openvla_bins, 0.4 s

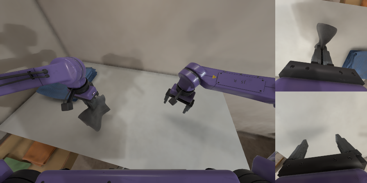R 196 72 535, 0 62 78, -83 -44 35, 94. L -215 64 482, 0 63 78, -95 -24 18, 8. Base. Head 0 52. Camera 1426, 0 -62 -78

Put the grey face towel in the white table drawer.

128 128 128 128 128 128 254 128 128 128 128 128 128 12 102 125 179 128 128
